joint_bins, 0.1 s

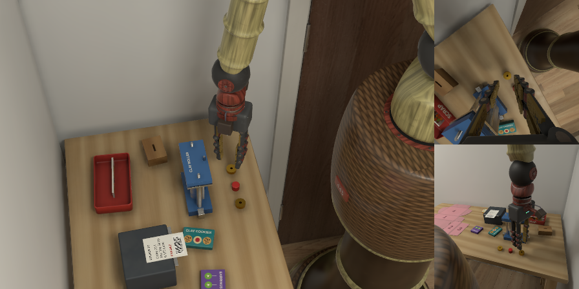R joints 31 24 43 104 4 10 -88, 392 -212 76, -1 2 -100, -80 61 1, 37. Torso joints 394. Camera 749 713 1359, -21 -59 -78, -95 32 0

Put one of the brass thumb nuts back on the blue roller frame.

129 131 129 126 129 126 123 72 128
